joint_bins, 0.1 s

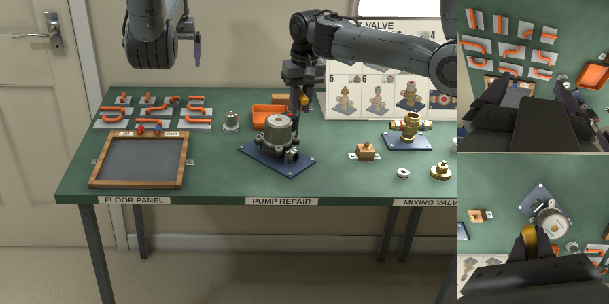R joints -17 15 -40 114 11 -91 20, 238 -84 153, 0 0 -100, -19 98 0, 21. L joints 3 0 -2 95 4 -98 -2, 450 240 186, 0 0 -100, 0 -100 0, 94. Torso joints 691. Base. Camera -767 89 701, 83 1 -56, 1 -100 0

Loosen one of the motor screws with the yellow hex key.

125 125 136 128 108 128 95 40 128 128 128 128 128 128 128 255 128 128 128 128
